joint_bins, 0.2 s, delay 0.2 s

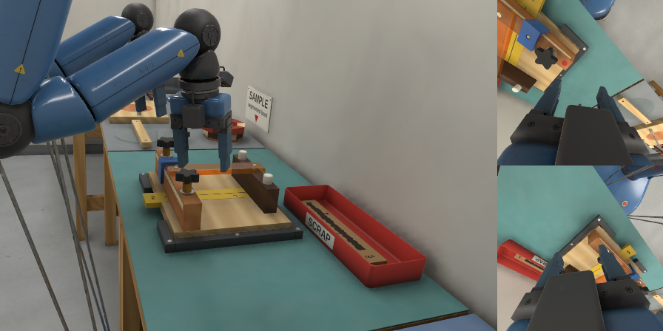R joints -7 -27 145 0 -111 145, 273 -192 1066, 13 1 -99, -67 74 -8, 70. L joints 0 -18 139 0 -111 -161, 332 215 1066, 17 0 -98, -31 95 -6, 70. Torso joints 845. Base. Camera -86 -839 1326, 55 77 -33, 83 -55 10

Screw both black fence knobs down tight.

done
